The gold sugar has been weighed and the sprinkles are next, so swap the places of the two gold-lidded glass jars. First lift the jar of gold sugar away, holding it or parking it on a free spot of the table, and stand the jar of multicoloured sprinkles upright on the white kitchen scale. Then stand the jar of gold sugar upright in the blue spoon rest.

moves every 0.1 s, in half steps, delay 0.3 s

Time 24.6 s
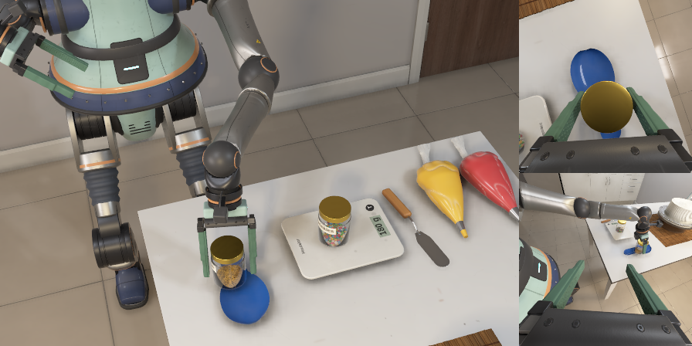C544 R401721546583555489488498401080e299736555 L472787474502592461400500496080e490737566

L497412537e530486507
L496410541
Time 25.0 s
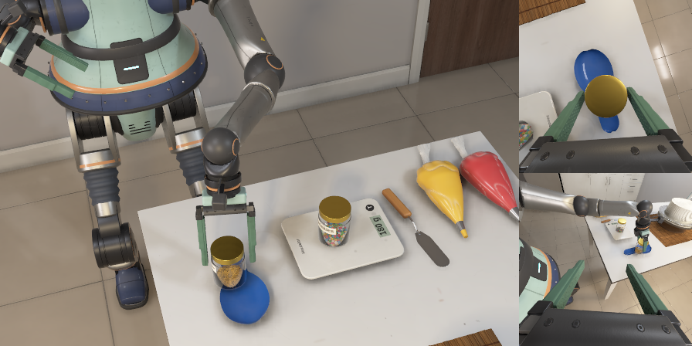C544 R401721546583555489488498401080e299736555 L472779477502592461400500496080e494736568

L496444558
L494456562
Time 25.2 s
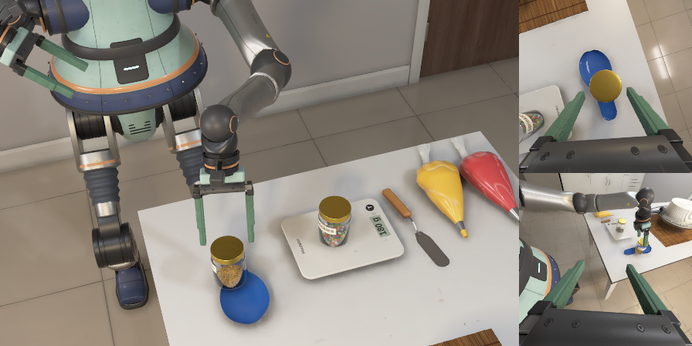C544 R401721546583555489488498401080e299736555 L472769482502592461400500496080e498735569

L496464561
L497476545
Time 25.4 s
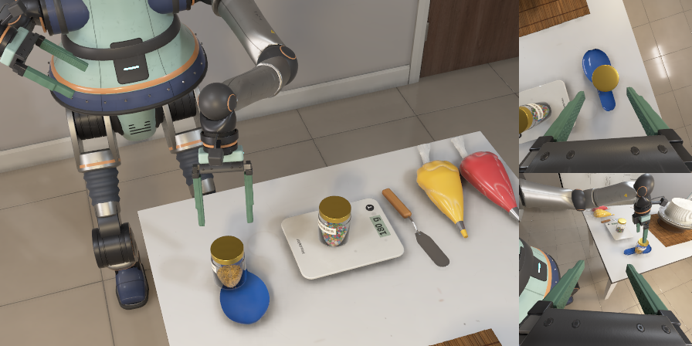C544 R401721546583555489488498401080e299736555 L472761487502592461400500496080e501733570

L499490521e513492507
hold
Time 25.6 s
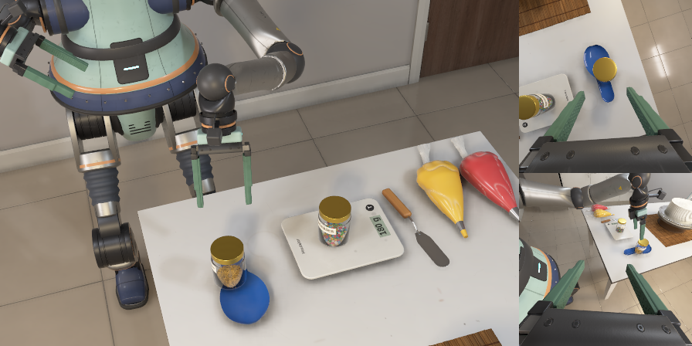C544 R401721546583555489488498401080e299736555 L471756494502592461400500495080e505733572

hold
hold
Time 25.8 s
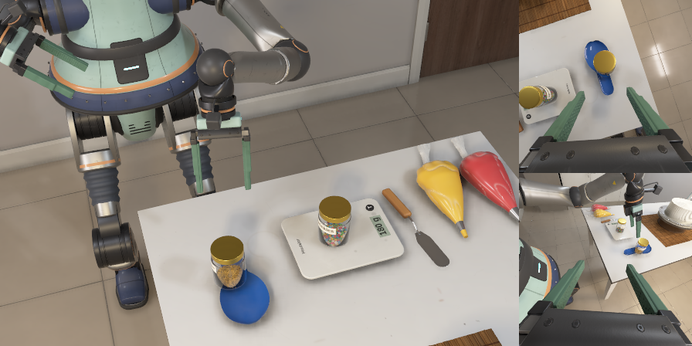C544 R401721546583555489488498401080e299736555 L471753499502592461400500495080e507733574

hold
hold
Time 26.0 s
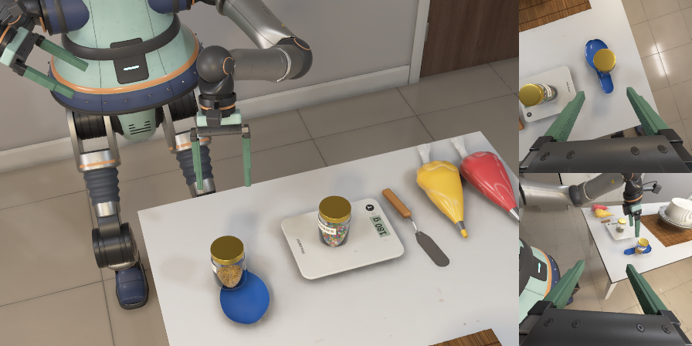C544 R401721546583555489488498401080e299736555 L471753500502592461400500495080e508732574

hold
hold
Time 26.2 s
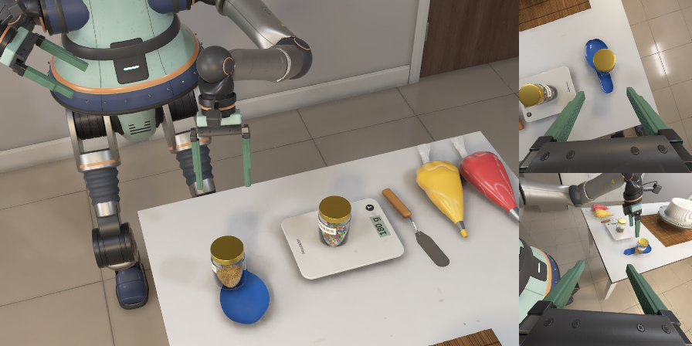C544 R401721546583555489488498401080e299736555 L471753500502592461400500495080e508732574

hold
hold
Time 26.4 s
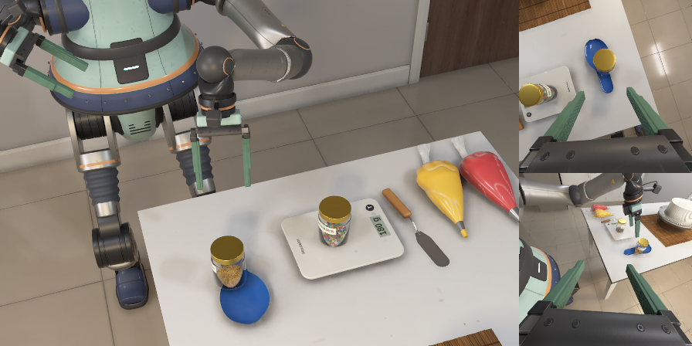C544 R401721546583555489488498401080e299736555 L471753500502592461400500495080e508732574

hold
hold
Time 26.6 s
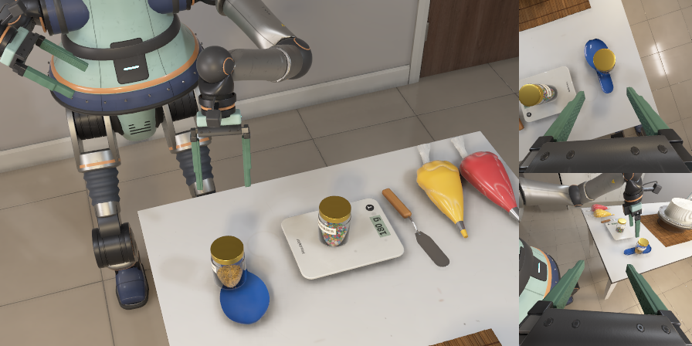C544 R401721546583555489488498401080e299736555 L471753500502592461400500495080e508732574

hold
hold
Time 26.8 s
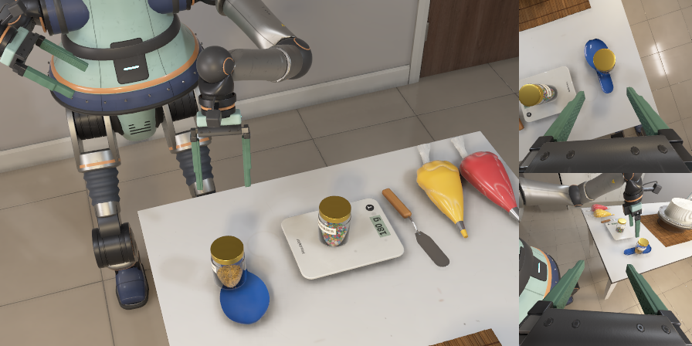C544 R401721546583555489488498401080e299736555 L471753500502592461400500495080e508732574

done
